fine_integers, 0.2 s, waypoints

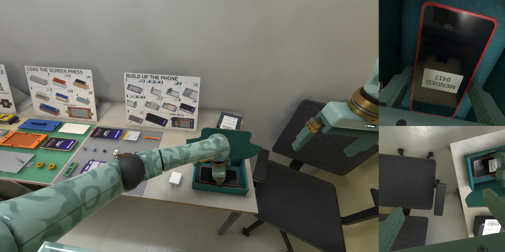R 377 -283 352, 4 0 -100, 1 100 0, 110. L 437 -80 30, 0 -17 -99, 100 1 0, 75. Base. Camera 123 10 649, 69 9 -72, 13 -99 0
37749,-28264,35170,97,31063,29,11000,43663,-8007,2996,21235,21348,-1805,7453,0,0,0

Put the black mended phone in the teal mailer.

37773,-28282,35176,-9,30971,130,11000,43638,-7987,1693,21148,21343,-1801,6861,0,-4,2
